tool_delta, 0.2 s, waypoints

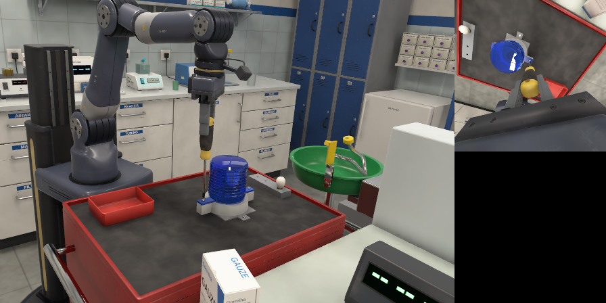R -31 245 871, -1 100 1, -22 0 -97, 31. Camera 1358, 2 33 95, 100 -7 0

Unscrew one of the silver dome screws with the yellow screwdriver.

R501499500501500557491
